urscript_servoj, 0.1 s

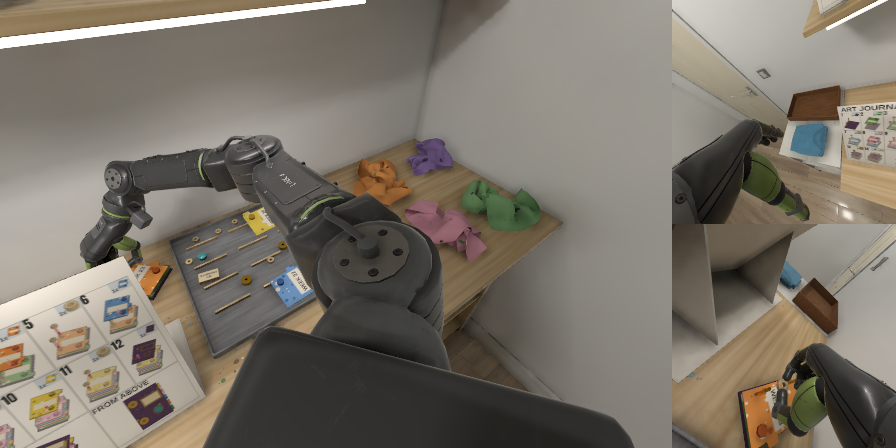R joints 75 47 -88 52 121 -56 -64, 599 -337 85, 0 0 -100, 57 82 0, 4, tips 18 32 106, 19 60 108, 6 44 67, -10 41 60, -21 40 54. L joints 126 44 -82 87 89 -98 44, 497 222 524, 0 0 -100, -100 0 0, 96, tips 15 12 123, 21 -106 124, 4 -106 125, -13 -107 122, -28 -104 102. Torso joints 449. Base. Head -75 45. Camera 45 -79 621, 18 -69 -70, -97 -26 0
servoj([1.3121, 0.8191, -1.5356, 0.9096, 2.1168, -0.9769, -1.1255]) # right
rq_move(243) # right
set_thumb([0.018, 0.032, 0.106]) # right
set_index([0.019, 0.060, 0.108]) # right
set_middle([0.006, 0.044, 0.067]) # right
set_ring([-0.010, 0.041, 0.060]) # right
set_little([-0.021, 0.040, 0.054]) # right
servoj([2.2062, 0.7595, -1.4264, 1.5233, 1.5565, -1.7072, 0.7631]) # left
rq_move(0) # left
set_thumb([0.015, 0.012, 0.123]) # left
set_index([0.021, -0.106, 0.124]) # left
set_middle([0.004, -0.106, 0.125]) # left
set_ring([-0.013, -0.107, 0.122]) # left
set_little([-0.028, -0.104, 0.102]) # left
set_torso([0.449])
set_base([0.000, 0.000, 0.0000])
set_head([-1.3092, 0.7794])

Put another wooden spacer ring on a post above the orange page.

servoj([1.3070, 0.8331, -1.5351, 0.9316, 2.1138, -0.9697, -1.1208]) # right
rq_move(253) # right
set_thumb([0.018, 0.035, 0.105]) # right
set_index([0.019, 0.058, 0.107]) # right
set_base([0.000, 0.000, -0.0002])
